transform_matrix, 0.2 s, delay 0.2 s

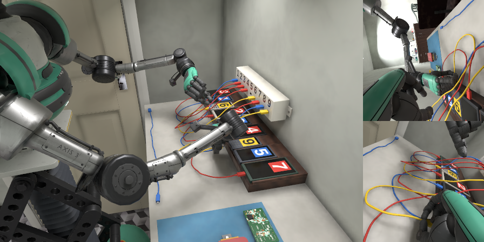R 519 -16 881, -8 12 -99, 23 97 10, 0, tips 18 39 106, 19 54 108, 6 44 69, -10 41 62, -21 40 56. L 535 95 1021, 61 -58 -54, 64 76 -10, 11, tips 15 -28 124, 15 -66 126, 7 -43 74, -10 -40 66, -21 -39 59. Base. Camera 273 -641 1418, 18 83 -52, 97 -25 -6
right matrix: -0.969 0.234 -0.075 0.519 0.225 0.967 0.117 -0.016 0.100 0.097 -0.990 0.881; gripper: 0.000; thumb: 0.018 0.039 0.106; index: 0.019 0.054 0.108; middle: 0.006 0.044 0.069; ring: -0.010 0.041 0.062; little: -0.021 0.040 0.056
left matrix: -0.470 0.639 0.609 0.535 0.284 0.763 -0.581 0.095 -0.835 -0.100 -0.540 1.021; gripper: 0.011; thumb: 0.015 -0.028 0.124; index: 0.015 -0.066 0.126; middle: 0.007 -0.043 0.074; ring: -0.010 -0.040 0.066; little: -0.021 -0.039 0.059
base: 0.000 0.000 0.000

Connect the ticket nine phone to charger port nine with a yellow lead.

right matrix: -0.969 0.235 -0.079 0.520 0.224 0.967 0.118 -0.017 0.104 0.097 -0.990 0.880; thumb: 0.019 0.043 0.104; index: 0.020 0.050 0.106; middle: 0.006 0.044 0.070; ring: -0.010 0.041 0.061; little: -0.022 0.040 0.055
left matrix: -0.457 0.695 0.555 0.519 0.307 0.709 -0.635 0.115 -0.835 -0.119 -0.538 1.014; gripper: 0.012; thumb: 0.015 -0.027 0.124; index: 0.015 -0.065 0.126; middle: 0.007 -0.044 0.074
